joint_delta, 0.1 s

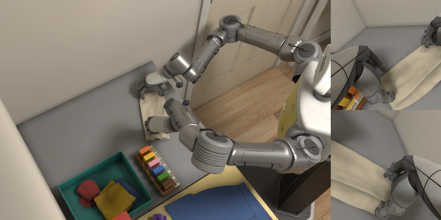R joints 63 40 -64 106 44 -72 60, 685 -45 19, -3 3 -100, 94 33 -2, 77, tips 11 5 134, 25 98 135, 6 99 135, -12 98 131. L joints 114 54 -121 111 -121 41 -65, 618 135 57, 5 -23 -97, -98 -18 0, 34, tips 13 -16 134, 16 -85 136, 6 -47 80, -11 -43 71. Torso joints 576. Base. Camera 452 919 1504, 9 -52 -85, -96 -26 6

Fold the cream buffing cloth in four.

R500498499495506500497502t500500500i500500500m500503501r500500500 L499500499496502497496498t500498500i500502500m500500501r500500500 B500500500
